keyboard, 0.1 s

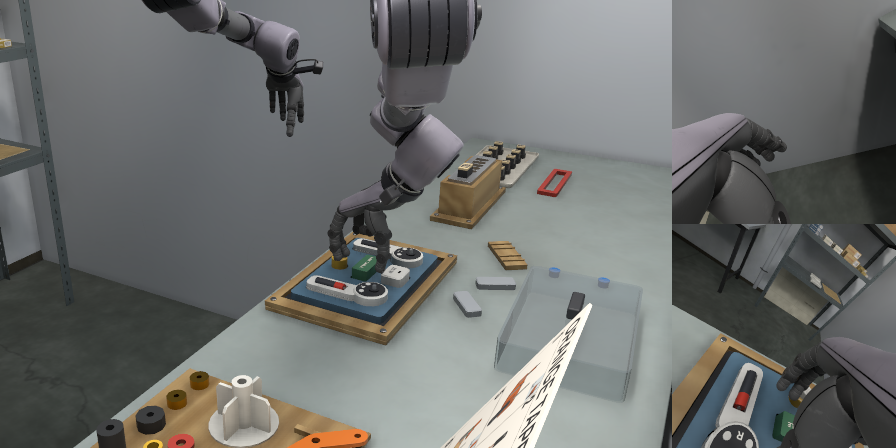R 45 493 1006, 0 100 0, -78 0 63, 59, tips 15 9 124, 24 83 126, 5 83 125, -11 40 66, -27 37 59. L -90 435 1564, 0 100 0, -7 0 -100, 96, tips 15 12 123, 26 -105 124, 5 -106 125, -16 -106 122, -40 -102 103. Base. Camera 569, 1 40 92, 100 -1 0

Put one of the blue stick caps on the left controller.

R> d25 r2 w7 e1 x11 thumb 0 3 0 index -1 -4 0 middle 0 -3 0
